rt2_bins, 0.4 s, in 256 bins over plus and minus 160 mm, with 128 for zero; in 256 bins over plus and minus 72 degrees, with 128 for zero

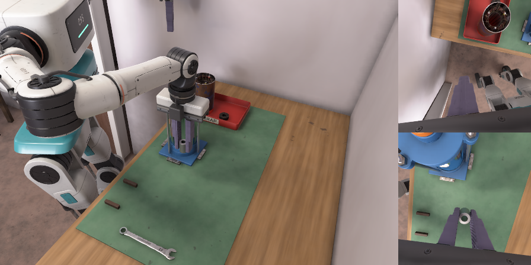R 453 -263 167, 0 -1 -100, 90 -43 1, 23. L 392 274 302, 0 0 -100, -12 -99 0, 0. Base. Camera 471 -867 737, 3 76 -65, 100 -2 2

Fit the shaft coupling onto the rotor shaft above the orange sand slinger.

0 127 179 184 129 128 151 254 128 128 128 128 128 128 255 128 128 128
